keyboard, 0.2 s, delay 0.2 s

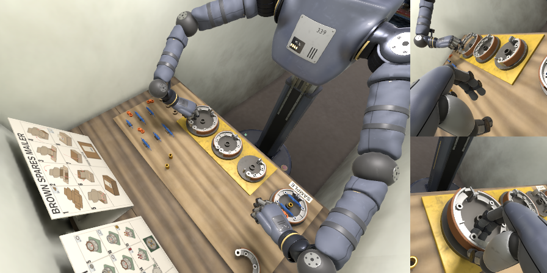R -49 734 602, 5 99 10, 99 -4 -12, 17, tips 14 30 124, 23 63 125, 6 61 125, -10 43 56, -22 42 51. L 203 656 132, -17 97 17, 25 21 -95, 35, tips 15 -21 124, 24 -72 125, 6 -72 125, -10 -40 66, -21 -39 60. Base. Camera 800, 3 83 55, 100 -3 0

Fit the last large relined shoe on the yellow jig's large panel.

R> f4 x15
